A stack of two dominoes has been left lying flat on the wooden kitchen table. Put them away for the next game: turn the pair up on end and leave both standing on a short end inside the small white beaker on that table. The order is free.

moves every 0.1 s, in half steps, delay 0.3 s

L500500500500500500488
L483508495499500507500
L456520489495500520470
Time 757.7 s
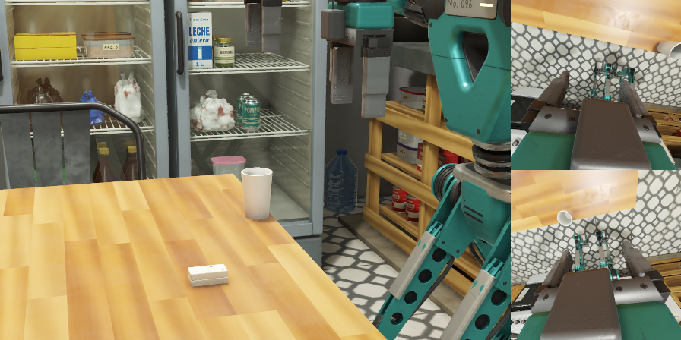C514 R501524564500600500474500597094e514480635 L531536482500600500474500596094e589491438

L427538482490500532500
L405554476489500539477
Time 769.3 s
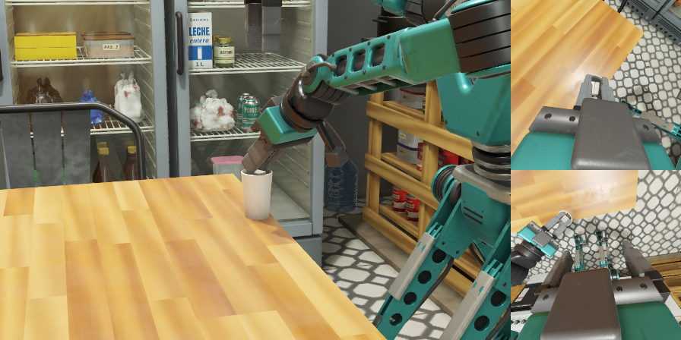C514 R501524564500600500474500597094e514481635 L497570538451571551572500570017e563511451

L500500500500500500510
L500500500500500500503
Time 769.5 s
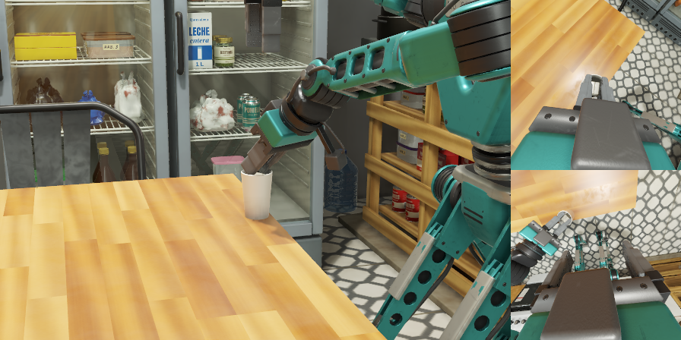C514 R501524564500600500474500597094e514481635 L497570538451571551572500570017e563511451

L500492500
L500480500500500500495
L500460500497500497500
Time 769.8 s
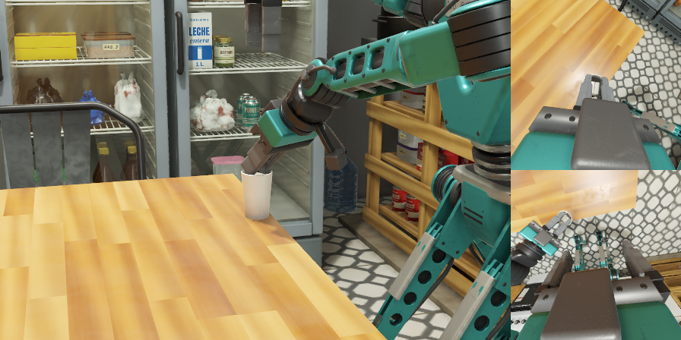C514 R501524564500600500474500597094e514481635 L497570538451571551572500570022e563511451

L500442500493500493500e493448507
L499428499487500488540e487428518
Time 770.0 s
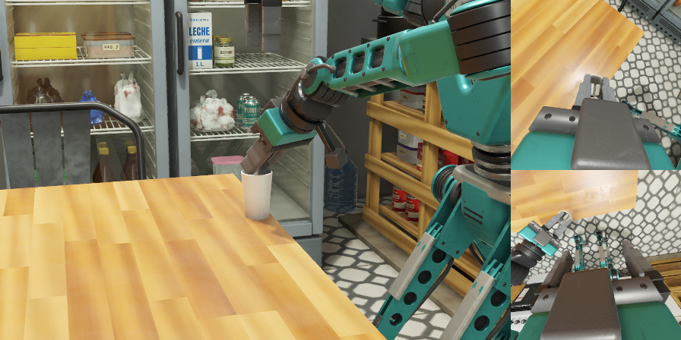C514 R501524564500600500474500597094e514481635 L497568538451571551572500570017e563509451

L499420499479500481540
L500424500476500478540
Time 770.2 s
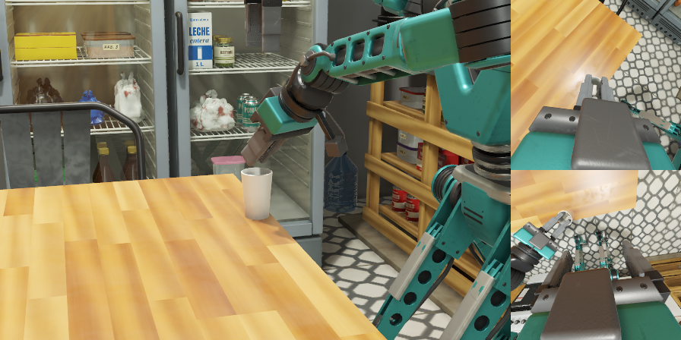C514 R501525564500600500474500597094e514481635 L497562538453573549572500570017e562504451

L501438501478500480540
L501460501484500485540
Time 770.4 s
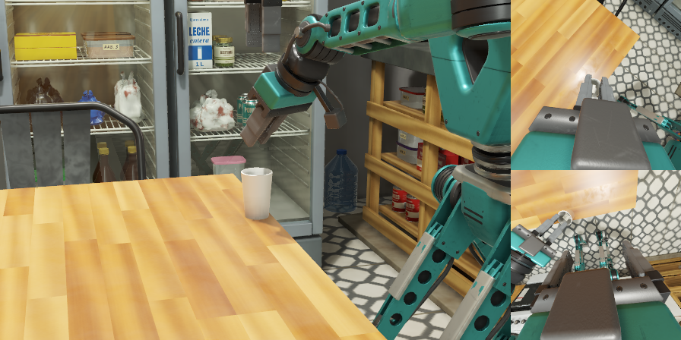C514 R502524564500600500474500597094e514481635 L497553538458580543572500570026e561495454

L501484501493500493540
L500496500499500499540
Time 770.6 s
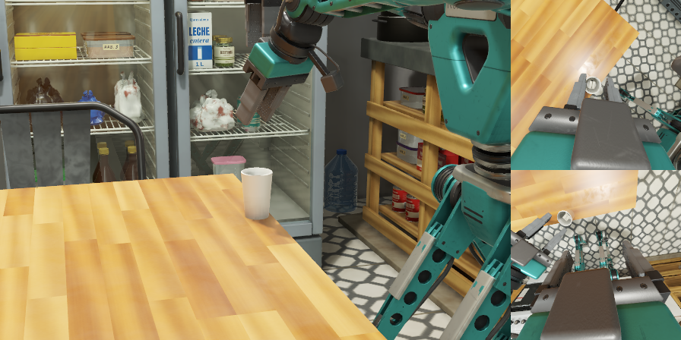C514 R502524564500600500474500597094e514481635 L497547538463585538572500570040e560492456

L500500500500500500532
hold
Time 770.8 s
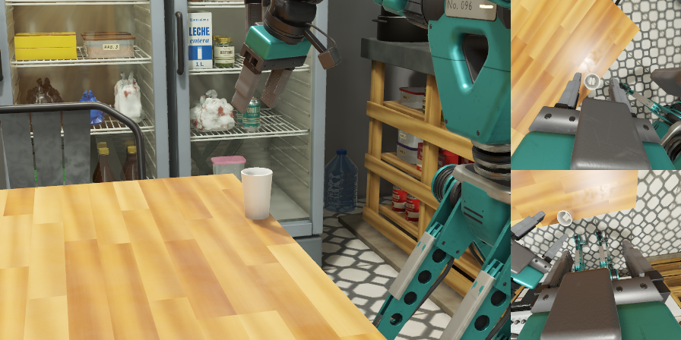C514 R502524564500600500474500597094e514481635 L498544538467588533572500570062e558488460

hold
L500502500
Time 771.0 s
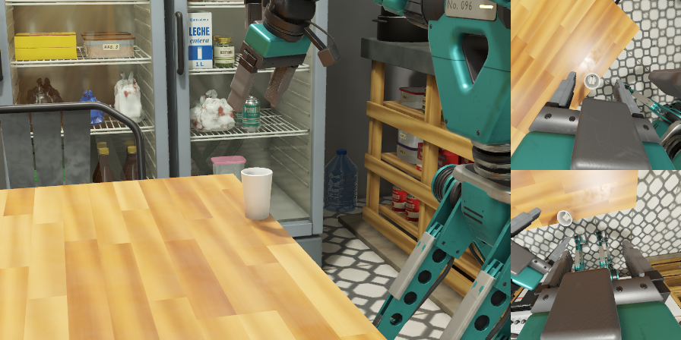C514 R502524564500600500474500597094e514481635 L498544538467588533572500570076e557488460

hold
hold
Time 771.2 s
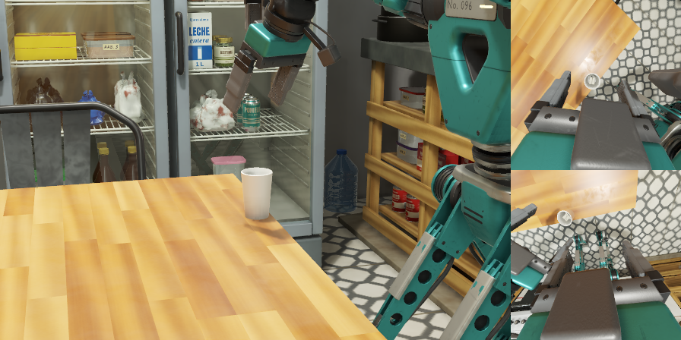C514 R501524564500600500474500597094e514481635 L498544538467588533572500570094e557487460

hold
hold
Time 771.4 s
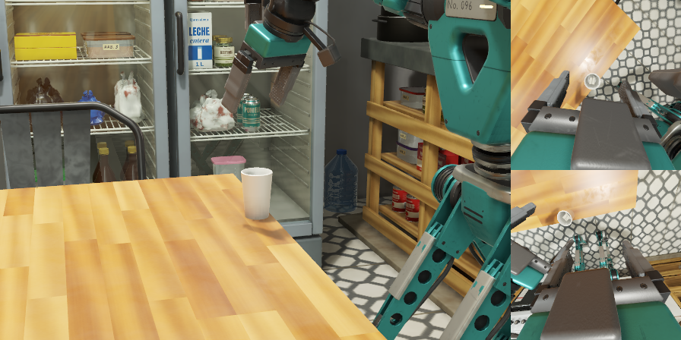C514 R501524564500600500474500597094e514481635 L498544538467588533572500570094e557488460

hold
hold
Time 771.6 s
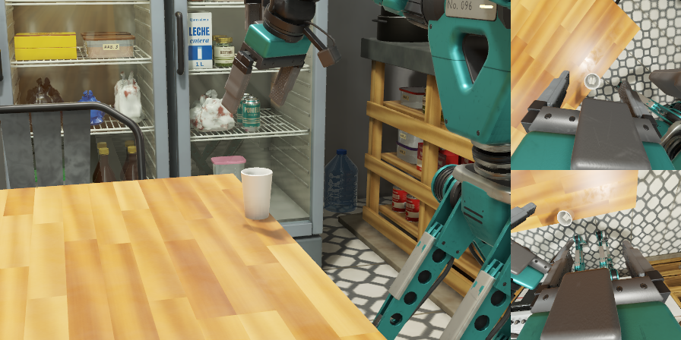C514 R501524564500600500474500597094e514481635 L498544538467588533572500570094e557488460

hold
hold
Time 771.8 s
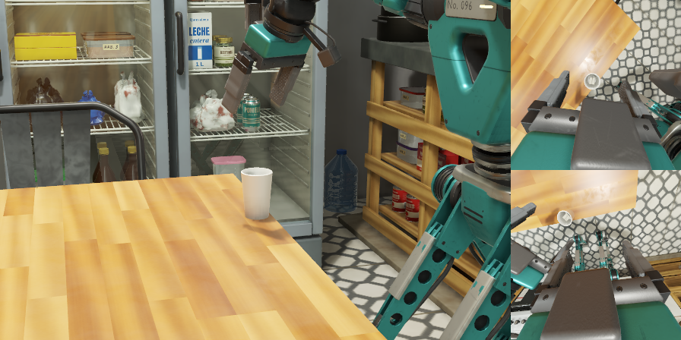C514 R501524564500600500474500597094e514481635 L498544538467588533572500570094e557488460

hold
hold
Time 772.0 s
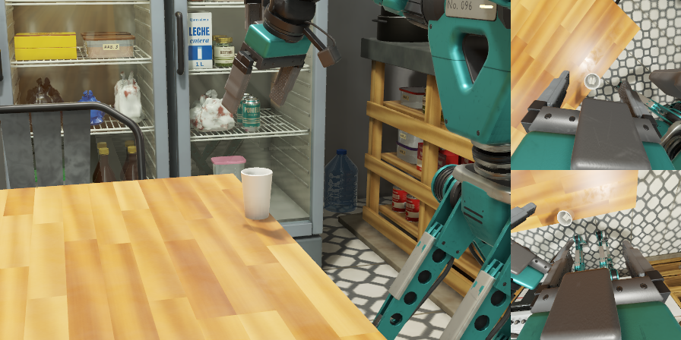C514 R501524564500600500474500597094e514481635 L498544538467588533572500570094e557488460

done
